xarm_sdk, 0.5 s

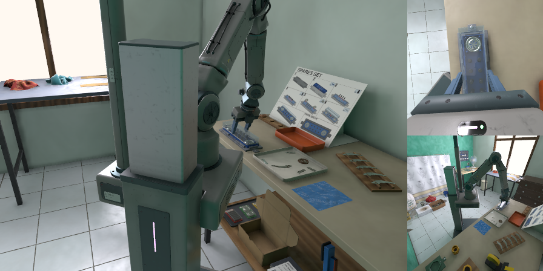R 506 -46 44, 26 25 -93, 68 -73 -1, 56. Base. Camera -671 -270 533, 87 29 -40, 33 -95 2
arm.set_servo_cartesian([506.4, -46.4, 44.5, -179.6, -21.2, 43.0])
arm.set_gripper_position(435)
base.move(0.0, 0.0, 0.0)

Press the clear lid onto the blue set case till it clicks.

arm.set_servo_cartesian([506.9, -46.8, 34.3, -179.8, -21.3, 43.0])
arm.set_gripper_position(359)
base.move(0.0, -0.1, 0.0)
